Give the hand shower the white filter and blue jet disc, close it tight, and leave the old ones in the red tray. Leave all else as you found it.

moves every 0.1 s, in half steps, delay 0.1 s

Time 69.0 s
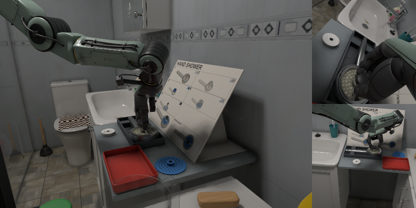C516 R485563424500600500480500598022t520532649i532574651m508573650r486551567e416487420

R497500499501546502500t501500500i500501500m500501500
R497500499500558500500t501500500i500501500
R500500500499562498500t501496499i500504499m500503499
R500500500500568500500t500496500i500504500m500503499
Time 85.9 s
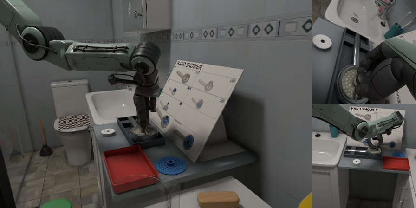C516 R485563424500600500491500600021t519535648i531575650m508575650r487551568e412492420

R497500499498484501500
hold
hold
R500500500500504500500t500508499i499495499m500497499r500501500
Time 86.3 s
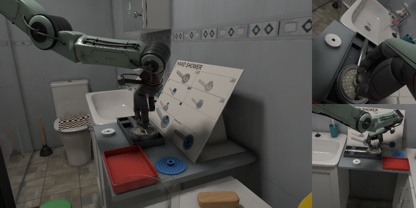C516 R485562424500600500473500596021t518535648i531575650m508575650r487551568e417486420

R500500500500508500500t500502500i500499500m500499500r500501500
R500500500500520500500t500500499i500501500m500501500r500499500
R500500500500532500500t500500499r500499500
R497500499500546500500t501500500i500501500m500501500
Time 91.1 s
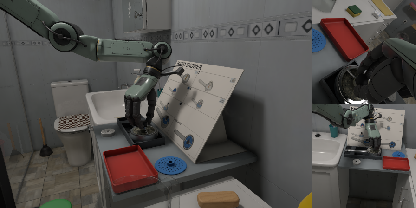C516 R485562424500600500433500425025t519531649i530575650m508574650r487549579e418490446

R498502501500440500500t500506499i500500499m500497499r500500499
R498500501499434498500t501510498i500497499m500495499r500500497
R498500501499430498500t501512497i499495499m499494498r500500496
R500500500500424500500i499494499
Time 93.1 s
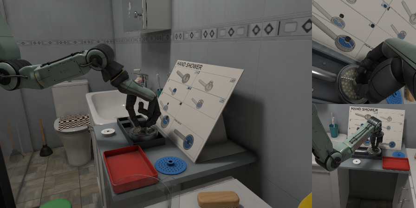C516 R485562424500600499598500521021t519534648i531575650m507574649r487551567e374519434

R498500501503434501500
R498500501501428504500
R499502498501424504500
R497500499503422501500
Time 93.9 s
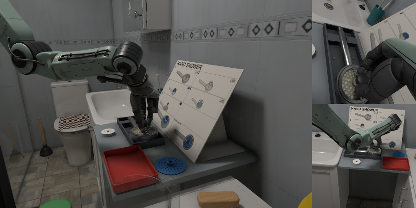C516 R485562424501600500525500597021t519534648i531575650m507574649r487551567e401503422

R497500499501444502500
R497500499499446503500
R497500499499462503500
hold
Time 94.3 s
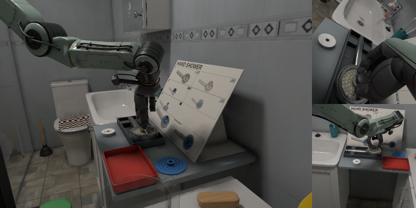C516 R485562424501600500480500598021t519534648i531575650m507574649r487551567e415489420

hold
R497496499t500508499r500501500
R497494499501508502500t500504499i499497499m500498499
R499494498500520500500t500501500i500501500m500501500r500499500
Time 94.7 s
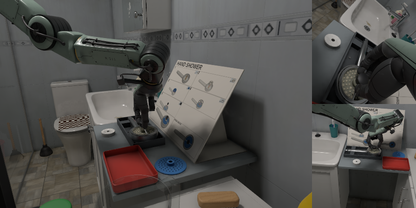C516 R485562424500600500474500597021t519534648i531575650m507574649r487551567e417487420

R500494500500532500500t500500499r500499500
R498494501500548500500i500501500
R500496500500560500500t501500500i500501500m500501500
R498500501500564500500t501499500i500502500m500502500
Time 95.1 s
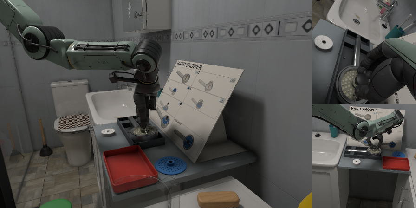C516 R485561424500600500498500600025t518532648i531577650m507576650r487551567e409495420

R498500501500570500500t501498500
R500502500500576500500m500500499
R500502500499580498500t500501500
R498500501499578498500
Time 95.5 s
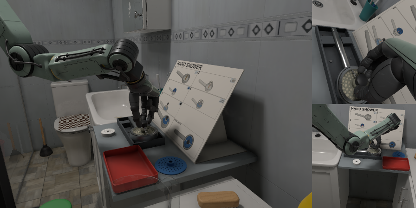C516 R485561424499600500550501587029t519530648i531578650m507578650r487551567e393508424

R498500501499574498500
R500502500499572498500
R500502500500568500500
R500502500500564500500m500498500
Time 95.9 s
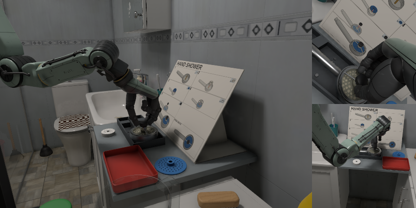C516 R484561424500600500589500545027t519532648i531578650m507578649r487551567e379517431

R500502500497562499500
R500500500497560499500
R499500503498560501500
R499502503498560501500
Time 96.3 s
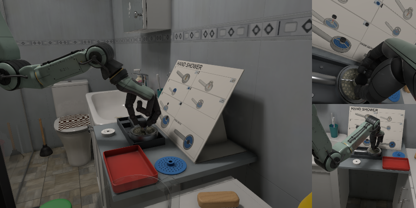C516 R485561424500600501600500498027t519532648i531579650m507578650r487551567e372520436

R500502500498560501500m500498499
R500502500498562501500
R500502500498562501500
R501502502498562501500m499498499
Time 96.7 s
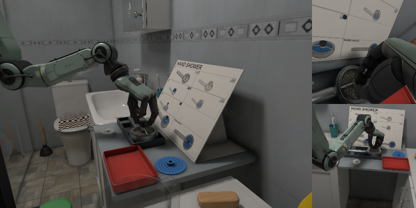C516 R485561424500600501588500453027t519532648i531579650m507577649r487551567e371520440

R499502503498566501500
R501500502499570503500
R501500502499574503500
R501500502499578503500m501499500
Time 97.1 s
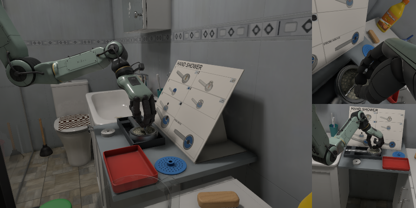C516 R485561424501600501554500416027t519532648i531579650m506577649r487551567e379518444

R500500500499580503500
R500500500499580503500
R501500502500578504500
R501498502500576504500m500501500
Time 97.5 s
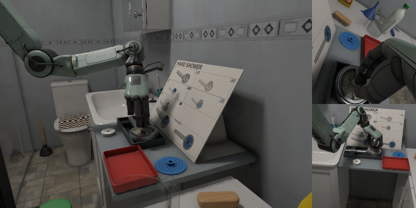C516 R485561424502600501497501400026t519532648i531579650m507576649r487551567e395509447

R500498500499570503500
R500498500501562502500
R500498500501558504500r500500501
R500496500501554504500i500501500m500502501r500499503
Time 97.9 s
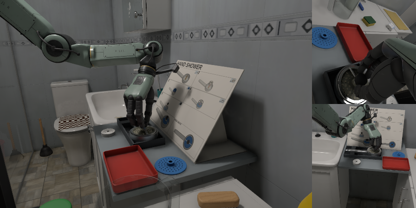C516 R485561424501600500446500416027t519532648i531579650m507577649r487551567e411496447

R500496500501536502500
Rm500503500r500499503
Ri500501500m500502500
hold
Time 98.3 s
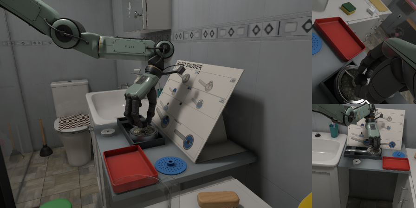C516 R485561424500600500425500433028t519532648i531580650m507579650r487549571e421486446

Rt500500501i500499500m501499500r500499508
Rt500503501i500495500m501496500r500499508
Rt500504500
R500500500500498500500t500502500i500495500m500496500
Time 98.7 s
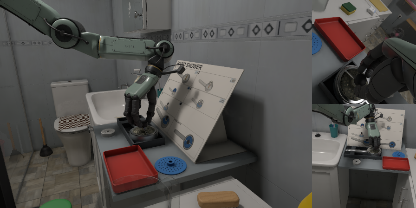C516 R485561424500600500426500433026t519533649i531577650m508578650r487548579e421486446

Rt501500500i499500500m500495500
R498500501500496500500
R500500500500492500500t501505499i499497499m500500499
R500502500500482500500t500510498i500494499m500499499r500501497
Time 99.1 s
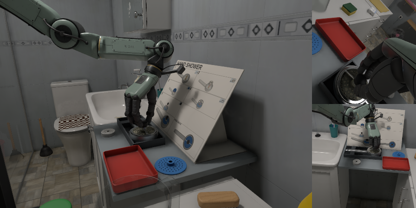C516 R484561424500600500428500431025t520532649i530577650m509574650r487548579e419488446

R500500500500470500500t500510498r500500496
R498500501500454500500t500510498m499497499
R498502501500442500500t500510497i499494498r500500497
R500500500499436498500t500512497i499493498m500496498r500500497
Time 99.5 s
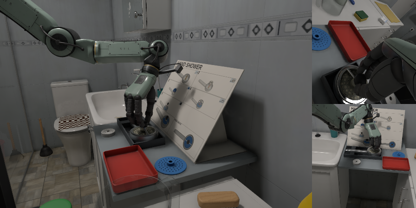C516 R485561424499600500445500417023t520534649i531576650m508575650r487548576e413495447

R500502500499430498500r500500497
R500500500499422498500r500501497
R500500500499420498500r500501497
R498502501499420498500r500501497
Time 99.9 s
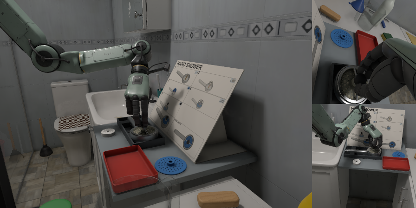C516 R485561424500600500495500400022t519535649i531576650m508575649r487549572e396508448

R498500501500420500500
R500500500500424500500t500511497r500501498
R500502500501428497500
R500500500501432497500
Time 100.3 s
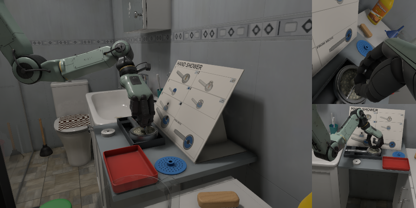C516 R485561424499600500552500415022t519535649i531576650m508575649r487550569e381517444

R500500500501432497500r500501499
R500500500502436499500
R500500500502438499500
R500502500502438499500
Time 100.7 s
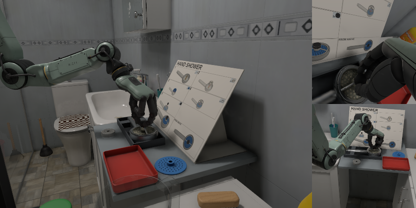C516 R485561424499600499588500452022t519535648i531576650m508575649r487551567e372520441

R498500501502438499500
R499500503502440499500
R501502502503440501500
R500502500503438501500
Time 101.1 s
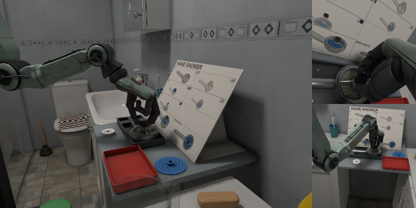C516 R485561424500600499600500497022t518535648i531576650m508576649r487551567e371520437

R498500501503436501500
R498500501503436501500
R498502501503434501500
R498500501500428500500
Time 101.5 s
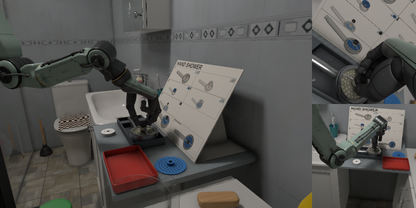C516 R485561424500600500587500549022t518535648i531576650m508576649r487551567e381516429

R498500501500424500500
R500502500501422502500t503510498i498492498m499494498
R500502500501422502500
R498500501501424502500
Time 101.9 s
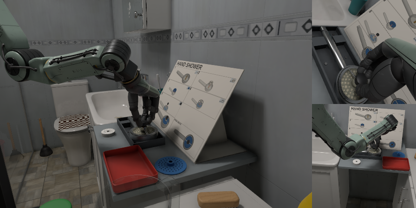C516 R485561424500600500551500586022t517535648i531576650m508576649r487551567e392509424

R498500501501430502500
R498500501500438500500
R499500498500444500500
R499500498498450501500
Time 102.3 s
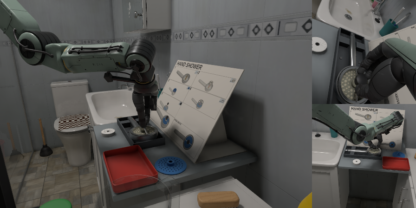C516 R485561424501600500500500600022t517534648i530575650m507575649r487551567e408496420

R500500500498470501500
Rt504511498m500496499
hold
hold
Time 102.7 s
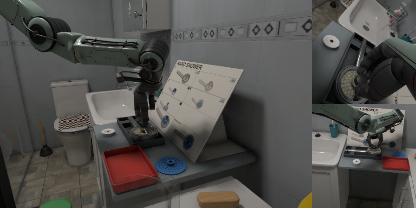C516 R485561424500600500476500597022t518534649i530575650m507575649r487551567e416487420

R497492499
R497484499
R500482500
R500484500
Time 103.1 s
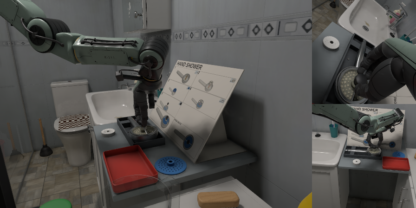C516 R484559424500600500476500597022t519534649i530576650m507574649r487551567e415489420

R502490499
Rt501512497m500497499
hold
hold
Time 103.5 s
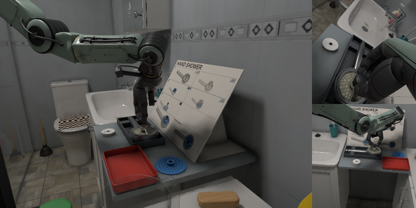C516 R485557424500600500476500597022t519534649i530576650m507574649r487551567e415489420

R503482497500508500500
R507468491500520500500
R513478480500536500500
R518498471500552500500
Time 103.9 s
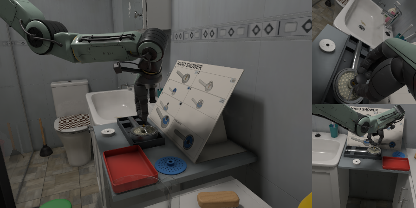C516 R485553423500600500483500599022t519534649i530576650m507574649r487551567e414490420

R521506468500560500500
R523506467502562499500
R523506467502560499500
R523508467499562498500
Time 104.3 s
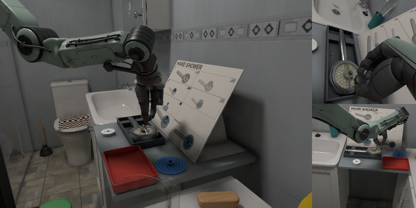C516 R490554417499600500526500597022t519534649i531576650m507574649r487551567e407496417

R523506467499562498500
R521510468499560498500t500511497
R521518468497560499500
R520530470497554499500
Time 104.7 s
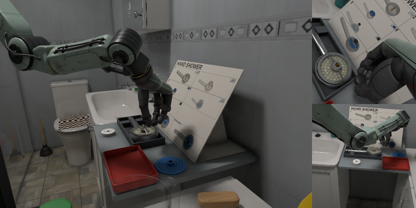C516 R495555409499600501567500574022t519534649i530576650m507574649r487551567e400502417

R514552481499534498500
R506572493499514498500
R500570500
R500556500
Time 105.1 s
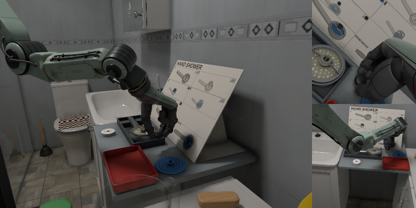C516 R498566405499600501584500553022t518534649i530576650m507575650r487551567e397504418

R500540500
R498526501
R498514501
hold
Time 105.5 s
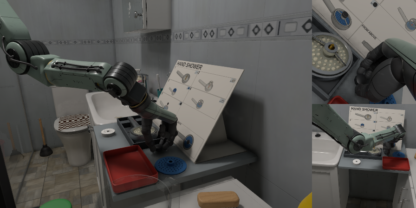C516 R498575405500600500584500554022t518534649i530576650m507575650r487551567e397504418

hold
hold
Rt502508498i499494498m500498499
Rt501503500i500498500m500499500
Rt500499500i500501500m500501500
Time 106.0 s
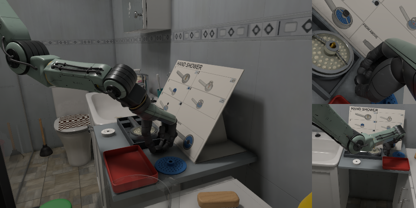C516 R498576405500600500584500554022t518534649i530575650m507575650r487551567e397504418

hold
Ri500501500m500501500
R501496502t500499500i500501500m500501500
R501474502t500497500i500503500m500503500
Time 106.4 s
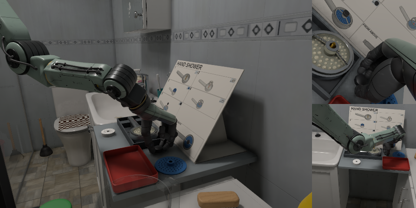C516 R498576405500600500584500554025t518532649i531577651m507576650r487551567e397504418

R500450500i500503500m500504500
R498426501500502500500i500504500r500499503
R495416509t501501500i500502500r500499506
R480434530501506502500r500499506
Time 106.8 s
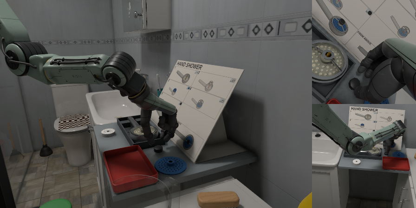C516 R498566405500600500585500553032t518530649i531581651m508580650r487551568e396505419

R466458550501512502500t501501500m501501500r500499507
R457480560500514500500i500499499r500499506
R457494565500514500500r500499505
R460504557501514502500
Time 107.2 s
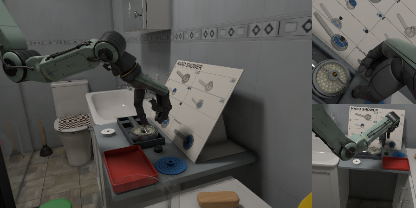C516 R492555414501600500589499546031t519531649i531581650m508581650r487549577e387512425

R469508545501512502500
R483514526
R494520511
R499516503
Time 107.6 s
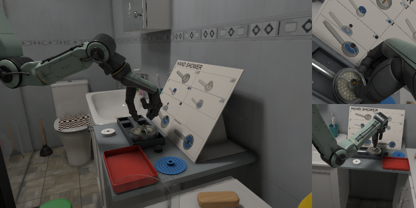C516 R485556424500600500592500539031t519531649i531580650m508581650r487549580e378517431

hold
hold
hold
R500518500t501502500m500499500
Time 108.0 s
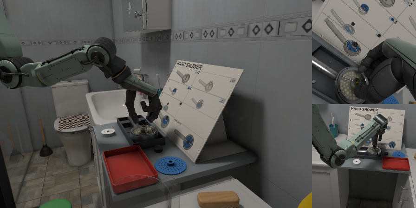C516 R485558424500600500592500539031t519531649i531581650m508581650r487549580e378517432

R500536500
R500536500t501509498i500497499m499496498r500500498
R500526500t500501500i500498500m500499500r500499500
R500514500t500505499m500497500r500500499
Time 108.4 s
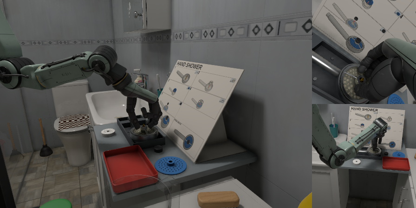C516 R485565424500600500592500539024t520536648i531579649m508578649r487549579e377518432

Rt501510498i499496500m500495499r500500497
Rt500497500i500500501m500501500r500500501
Rt500494502
Rt499492501m500503501
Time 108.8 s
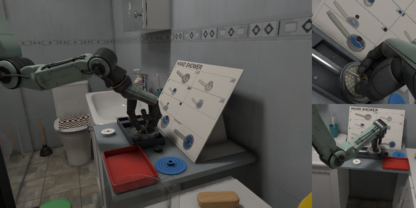C516 R485566424500600500592500539021t520537648i530578650m508577649r487548578e377518432

Rt500499501i500497500m500499501
Rt500505500i500494500m500496501
Rt500506500i500493500m500495500
Rt500506500i500493500m500494500
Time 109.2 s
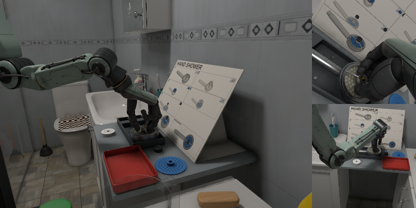C516 R485566424500600500592500539021t520536649i531574651m508576650r487548580e377518432

Rt500502499i500499499m500494499
Rt500503499i500497499m500498499
Rt501508498i499496498m500498498r500500498
Rt501510497i499494498m500497498r500500496
